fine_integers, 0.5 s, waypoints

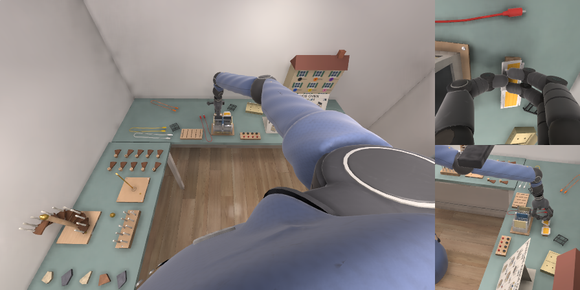R 1007 -539 47, 20 -10 -97, 87 -43 22, 0, tips 0 -10 158, 15 9 160, -15 8 160. Base. Camera 125 -45 937, 53 -29 -80, -49 -87 0
100741,-53940,4699,24989,15543,1698,0,0,-1021,15773,1517,862,15953,-1517,814,15964,0,0,0

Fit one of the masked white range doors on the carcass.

100768,-53966,4963,25008,15543,1692,0,0,-621,15573,1517,566,15859,-1517,417,15793,-11,14,-1
